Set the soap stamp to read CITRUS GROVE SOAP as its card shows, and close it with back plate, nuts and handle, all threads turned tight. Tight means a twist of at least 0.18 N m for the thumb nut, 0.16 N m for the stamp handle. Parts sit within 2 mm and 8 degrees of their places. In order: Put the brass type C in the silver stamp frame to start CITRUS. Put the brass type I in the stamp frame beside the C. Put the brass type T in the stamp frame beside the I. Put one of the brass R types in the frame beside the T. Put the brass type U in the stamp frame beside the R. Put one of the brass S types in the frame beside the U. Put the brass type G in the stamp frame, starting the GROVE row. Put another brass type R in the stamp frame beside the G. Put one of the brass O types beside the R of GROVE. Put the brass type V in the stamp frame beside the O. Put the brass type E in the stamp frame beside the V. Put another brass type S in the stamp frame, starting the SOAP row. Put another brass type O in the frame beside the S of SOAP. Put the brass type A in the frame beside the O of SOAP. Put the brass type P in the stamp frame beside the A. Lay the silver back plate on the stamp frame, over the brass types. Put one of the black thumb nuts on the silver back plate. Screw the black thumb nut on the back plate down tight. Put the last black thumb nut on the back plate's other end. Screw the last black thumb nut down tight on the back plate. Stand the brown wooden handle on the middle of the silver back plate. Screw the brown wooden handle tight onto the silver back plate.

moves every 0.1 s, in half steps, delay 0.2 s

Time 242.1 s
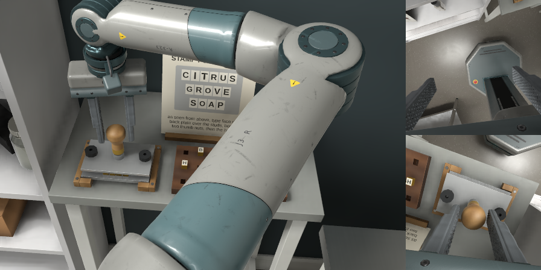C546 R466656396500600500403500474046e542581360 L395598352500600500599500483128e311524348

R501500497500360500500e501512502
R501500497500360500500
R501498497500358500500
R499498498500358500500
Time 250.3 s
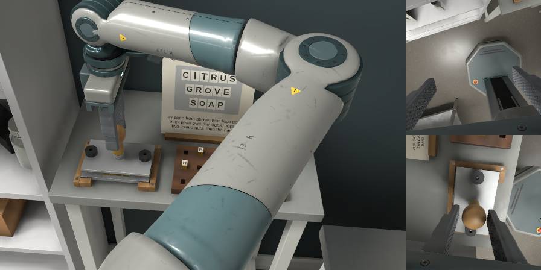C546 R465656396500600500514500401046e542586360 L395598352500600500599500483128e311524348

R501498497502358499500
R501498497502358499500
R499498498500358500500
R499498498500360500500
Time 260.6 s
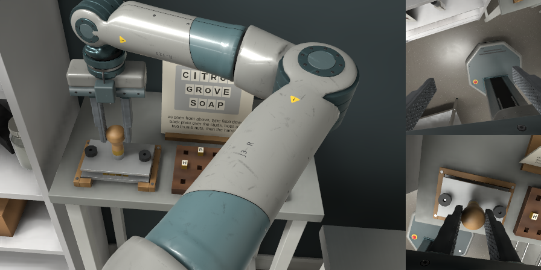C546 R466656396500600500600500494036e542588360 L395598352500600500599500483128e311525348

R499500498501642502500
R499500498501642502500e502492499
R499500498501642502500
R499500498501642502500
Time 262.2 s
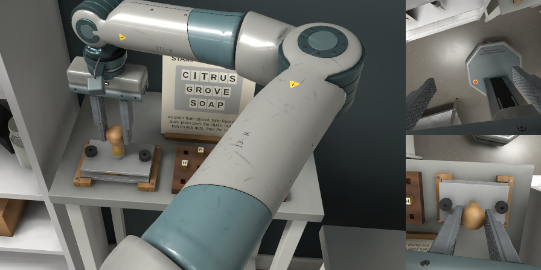C546 R465656396500600500403500523036e542581360 L395598352500600500599500483128e311525348

R499500498500644500500
R499500498500644500500
R499500498500618500500
R499500498500572500500
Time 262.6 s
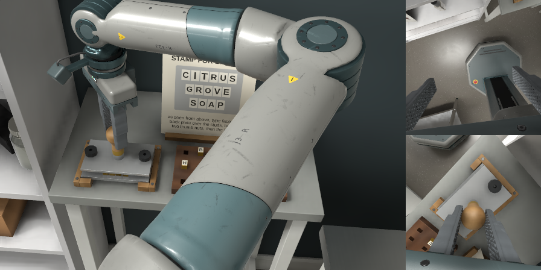C546 R465656396500600500452500587036e541578359 L395598352500600500599500483128e311525348

hold
hold
hold
hold
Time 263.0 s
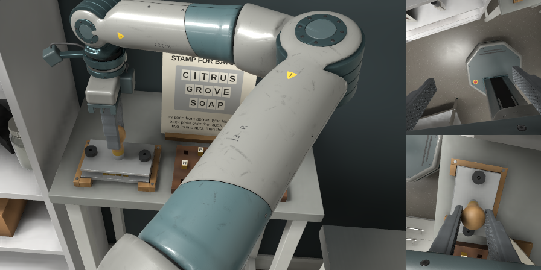C546 R465656396500600500501500600036e541577359 L395598352500600500599500483128e311525348

R501500497500500500510
hold
hold
hold
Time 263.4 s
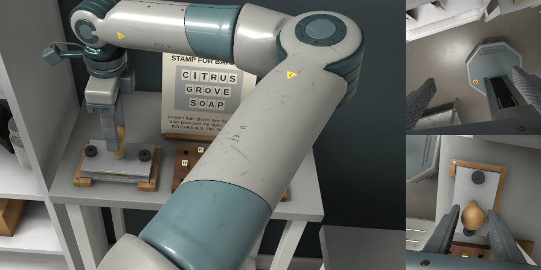C546 R465657396500600500503500600046e541577359 L395598352500600500599500483128e311525348

R501496497500488500500e502498499
R501496497500448500500
R501498497500404500500
R502498499500374500500
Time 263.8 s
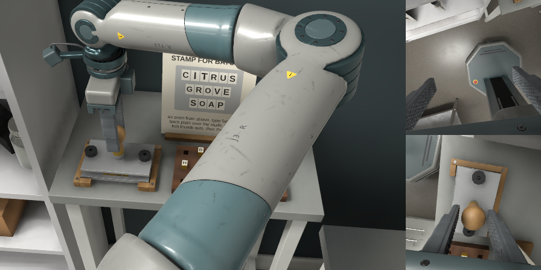C546 R465656396500600500499500600046e541577359 L395598352500600500599500483128e311525348

R502500499500362500500e501514502
R501500497500358500500
R501498497500358500500
R499498498500358500500
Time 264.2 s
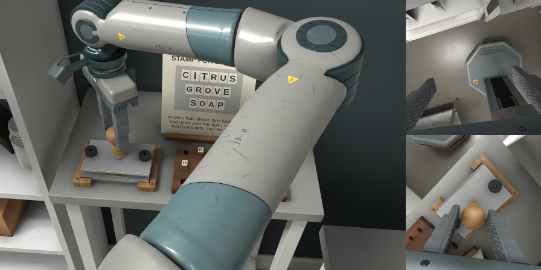C546 R466656396500600500434500575046e541579359 L395598352500600500599500483128e311525348

R499498498501358502500
R501498497501358502500e501514502
R501500497502358499500
R501498497502356499500
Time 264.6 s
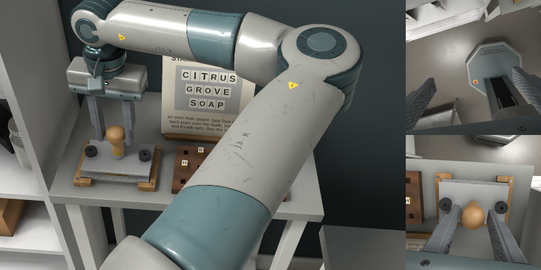C546 R465656396500600500400500502046e542582360 L395598352500600500599500483128e311525348

R499498498500356500500
R501498497500358500500
R502500499500358500500e501514502
R501498497500358500500
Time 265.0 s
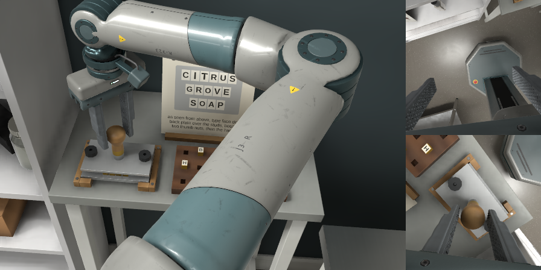C546 R465656396500600500432500427046e542584360 L395598352500600500599500483128e311525348

R499498498500356500500
R501498497500358500500
R501500497500368500500
R501498497500408500500e498504501
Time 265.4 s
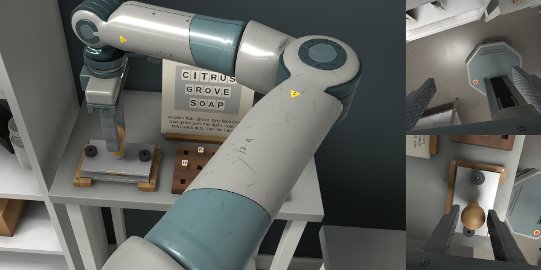C546 R465656396500600500508500400046e542586360 L395598352500600500599500483128e311525348

hold
hold
hold
hold
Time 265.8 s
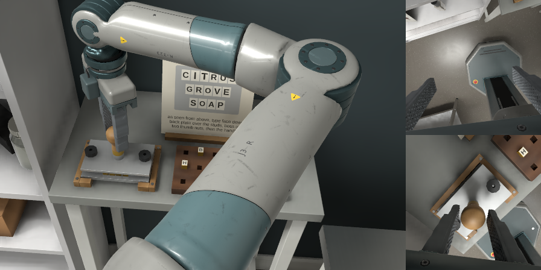C546 R465656396500600500555500416046e542587360 L395598352500600500599500483128e311525348

R502500499500500500460
R502500499500500500460
R501498497500500500463
hold
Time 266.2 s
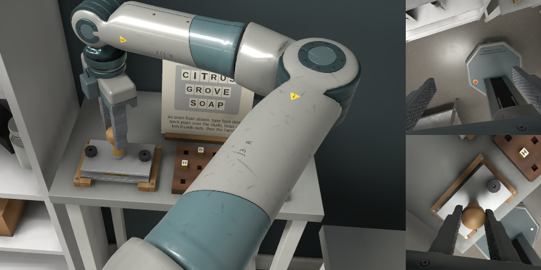C546 R465656396500600500556500417036e542587360 L395598352500600500599500483128e311525348

hold
R501500497500528500500
R502500499500572500500
R502500499500610500500
R500500500500630500500
R502500499500636500500
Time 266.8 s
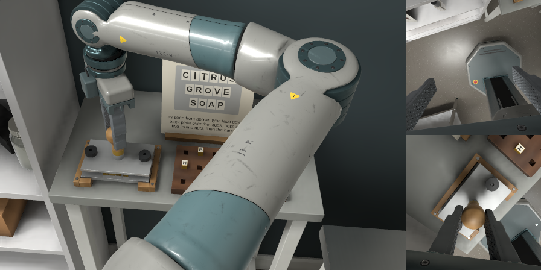C546 R465656396500600500543500410036e542587360 L395598352500600500599500483128e311525348

R502500499500638500500e497484499
R502500499500640500500
R502500499500640500500
R502500499500640500500
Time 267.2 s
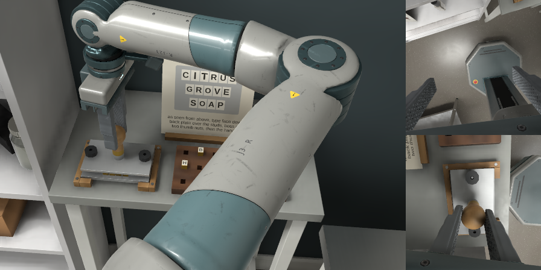C546 R465656396500600500458500409036e542584360 L395598352500600500599500483128e311525348

R502500499500638500500
R501500497500638500500
R501500497500640500500
R501500497500640500500e496482500
